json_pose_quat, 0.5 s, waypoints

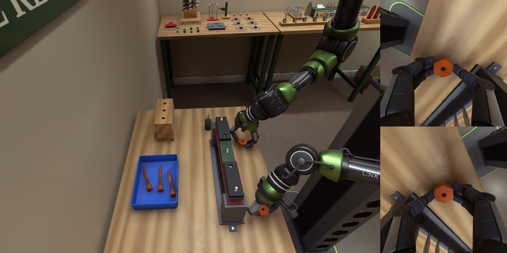R 308 -131 22, 0 0 -100, -89 46 0, 30, tips 0 -23 144, 12 24 146, -12 23 146. L 301 161 21, 0 0 -100, 91 42 0, 30, tips 0 23 144, 12 -24 146, -12 -23 146. Base. Camera 513 455 684, 2 -72 -69, -100 1 -3
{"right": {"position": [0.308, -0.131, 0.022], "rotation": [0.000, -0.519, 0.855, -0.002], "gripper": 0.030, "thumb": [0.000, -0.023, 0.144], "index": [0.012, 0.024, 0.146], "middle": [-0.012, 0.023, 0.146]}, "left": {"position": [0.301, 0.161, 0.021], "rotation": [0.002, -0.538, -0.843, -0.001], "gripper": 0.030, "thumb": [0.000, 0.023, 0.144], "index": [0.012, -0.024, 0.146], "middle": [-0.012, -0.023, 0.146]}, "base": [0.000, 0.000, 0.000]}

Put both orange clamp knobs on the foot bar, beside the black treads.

{"right": {"position": [0.308, -0.131, 0.044], "rotation": [0.000, -0.543, 0.840, -0.002], "gripper": 0.013, "thumb": [0.000, 0.007, 0.131], "index": [0.012, -0.004, 0.135], "middle": [-0.012, -0.003, 0.136]}, "left": {"position": [0.301, 0.161, 0.043], "rotation": [0.002, -0.519, -0.855, 0.000], "gripper": 0.012, "thumb": [0.000, -0.007, 0.130], "index": [0.012, 0.003, 0.136], "middle": [-0.012, 0.003, 0.136]}, "base": [0.000, 0.000, 0.001]}
